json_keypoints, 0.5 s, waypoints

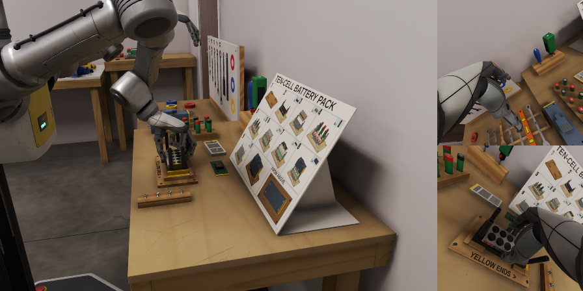R 481 -75 48, 1 -1 -100, 100 -1 1, 47, tips 13 18 134, 26 80 136, 7 81 135, -11 47 60. L 560 368 326, 0 0 -100, -100 0 0, 104, tips 9 10 133, 25 -112 135, 6 -113 135, -11 -113 131. Base. Camera 419 -1038 448, 18 91 -36, 98 -21 -2
{"right": {"points": [479.1, -74.3, 167.5, 447.3, -74.6, 47.1, 513.9, -75.3, 48.0], "thumb": [13.2, 17.8, 134.1], "index": [25.6, 80.5, 135.6], "middle": [6.9, 80.8, 135.5], "ring": [-10.7, 47.1, 60.1]}, "left": {"points": [560.2, 368.5, 445.7, 498.0, 368.2, 325.8, 621.7, 368.3, 325.5], "thumb": [8.8, 9.9, 133.1], "index": [24.9, -112.5, 134.8], "middle": [6.5, -112.6, 135.3], "ring": [-11.4, -113.3, 131.3]}, "base": [0.0, 0.0, 0.000]}

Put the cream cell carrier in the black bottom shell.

{"right": {"points": [479.2, -74.1, 167.4, 441.3, -74.3, 47.0, 519.9, -75.2, 47.9], "thumb": [12.1, 11.0, 134.0], "index": [25.5, 89.1, 135.7], "middle": [6.9, 89.8, 135.6], "ring": [-10.7, 45.1, 63.1]}, "left": {"points": [560.0, 368.4, 445.7, 497.9, 368.2, 325.8, 621.6, 368.3, 325.6]}, "base": [-0.2, 0.0, 0.000]}
